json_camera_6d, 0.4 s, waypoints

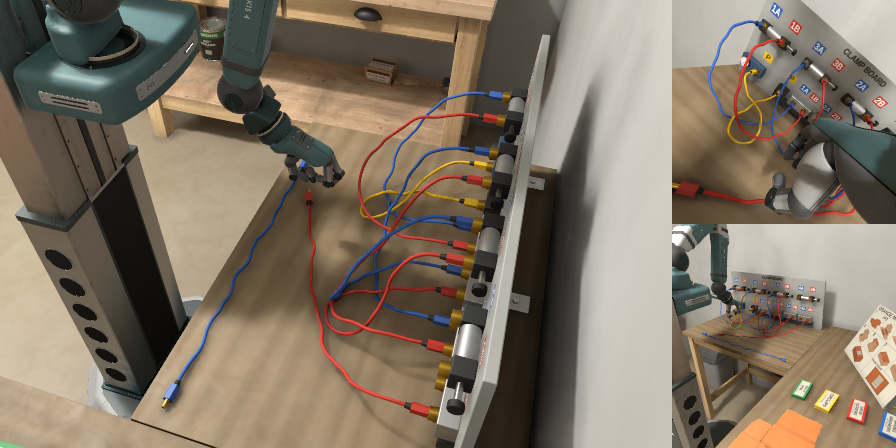R -40 -75 1126, 3 66 75, 96 20 -21, 12, tips 17 28 106, 17 66 108, 7 43 74. Base. Camera 874, 0 -71 -71
{"arm": {"position": [-0.040, -0.075, 1.126], "rotation": [0.287, -0.729, 0.621, 0.957, 0.196, -0.213], "gripper": 0.012, "thumb": [0.017, 0.028, 0.106], "index": [0.017, 0.066, 0.108], "middle": [0.007, 0.043, 0.074]}, "base": [0.000, 0.000, 0.000]}

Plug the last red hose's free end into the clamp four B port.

{"arm": {"position": [-0.069, -0.069, 1.231], "rotation": [0.445, -0.846, 0.295, 0.875, 0.342, -0.342], "gripper": 0.012, "thumb": [0.017, 0.027, 0.106], "index": [0.017, 0.066, 0.107], "middle": [0.007, 0.043, 0.074]}, "base": [0.000, 0.000, 0.000]}
